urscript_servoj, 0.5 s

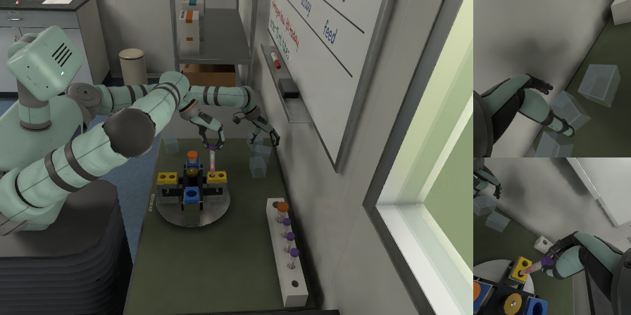R joints 134 29 -91 91 -129 105 -109, 520 64 242, 2 -2 -100, 97 -25 3, 12, tips 12 27 104, 19 52 105, 3 50 105. L joints 75 54 -43 64 90 -72 24, 716 289 88, 0 0 -100, -95 30 0, 80, tips 12 7 104, 18 -86 105, 3 -85 105. Torso joints 157. Base. Camera 520 -719 801, 8 79 -61, 100 -6 4
servoj([2.3468, 0.5109, -1.5855, 1.5960, -2.2494, 1.8296, -1.9004]) # right
rq_move(217) # right
set_thumb([0.012, 0.027, 0.104]) # right
set_index([0.019, 0.052, 0.105]) # right
set_middle([0.003, 0.050, 0.105]) # right
servoj([1.3119, 0.9373, -0.7519, 1.1158, 1.5709, -1.2580, 0.4150]) # left
rq_move(3) # left
set_thumb([0.012, 0.007, 0.104]) # left
set_index([0.018, -0.086, 0.105]) # left
set_middle([0.003, -0.085, 0.105]) # left
set_torso([0.157])
set_base([0.000, 0.000, 0.0000])

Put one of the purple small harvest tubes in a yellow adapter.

servoj([2.2633, 0.4776, -1.6267, 1.6471, -2.3154, 1.7747, -1.7806]) # right
rq_move(255) # right
set_thumb([0.016, 0.046, 0.097]) # right
set_index([0.017, 0.039, 0.100]) # right
set_middle([0.004, 0.044, 0.103]) # right
rq_move(4) # left
set_thumb([0.012, 0.007, 0.105]) # left
set_index([0.018, -0.086, 0.106]) # left
set_base([0.000, 0.000, -0.0001])
